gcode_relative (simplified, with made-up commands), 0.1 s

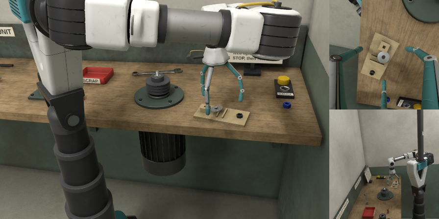R 495 -107 47, 3 -6 -100, 91 42 1, 146, tips 0 -79 200, 69 40 200, -69 40 200. Base. Camera -168 -813 598, 46 73 -51, 83 -56 -6

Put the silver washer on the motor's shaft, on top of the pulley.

G91 G1 X-0.8 Y0.4 Z0.1 A-1.0 B-0.8 C-2.5 S126.4
M100 (thumb) 0.0 3.4 0.0
M100 (index) -3.2 -2.4 0.0
M100 (middle) 3.1 -1.8 0.0
